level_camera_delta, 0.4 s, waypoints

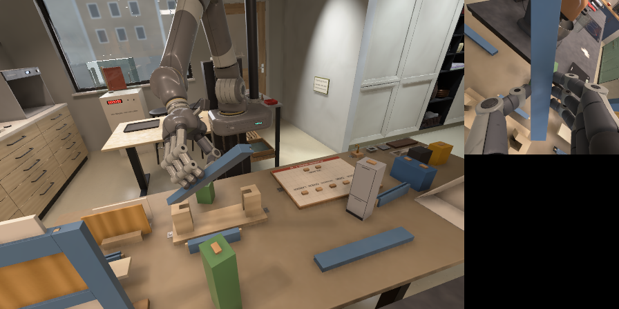R -99 269 418, 30 66 -69, -65 -39 -65, 34, tips 0 -30 175, 30 27 178, 0 27 178, -30 27 178. Base. Camera 554, -4 47 88, 100 9 0

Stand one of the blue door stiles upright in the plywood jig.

R444480546473524465485t500522492i500487496m500487496r500487496
